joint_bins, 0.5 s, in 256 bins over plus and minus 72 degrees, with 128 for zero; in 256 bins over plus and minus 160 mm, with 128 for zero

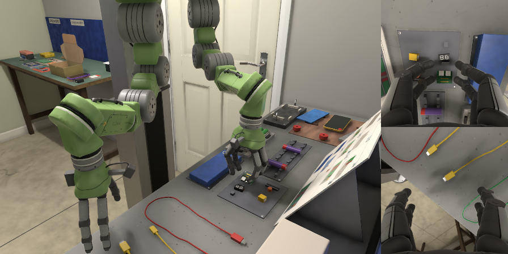R joints 71 -20 76 57 66 -152 48, 220 -570 82, 3 2 -100, 58 -82 0, 126, tips 18 -74 147, 18 74 147, -18 74 147, -18 -74 147. L joints -48 14 62 22 44 -116 76, 426 -213 52, -2 -10 -99, -98 19 0, 39, tips 18 28 147, 18 -28 147, -18 -28 146, -18 28 147. Torso joints 719. Base. Camera 638 -876 537, -46 77 -44, 87 50 -3

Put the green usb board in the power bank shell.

128 128 127 129 127 129 127 255 128 128 128 128 128 128 128 128 128 128 128 128 128 127 124 127 123 138 122 80 128 128 128 128 128 128 128 128 128 128 128 128 130 128 128 128
